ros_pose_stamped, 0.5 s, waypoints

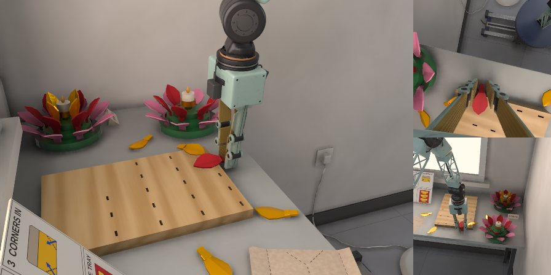R 687 54 34, 8 -8 -99, -70 71 -11, 29. Base. Camera 465 843 506, 29 -84 -46, -94 -33 0
pose: {position: {x: 0.6873, y: 0.0544, z: 0.0343}, orientation: {x: -0.379, y: 0.924, z: -0.052, w: 0.023}}
gripper: {position: 0.0293}
base: {forward: 0.0000, left: 0.0000, turn_left: 0.000}

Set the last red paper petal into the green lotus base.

pose: {position: {x: 0.6871, y: 0.0544, z: 0.0345}, orientation: {x: -0.379, y: 0.924, z: -0.053, w: 0.023}}
gripper: {position: 0.0166}
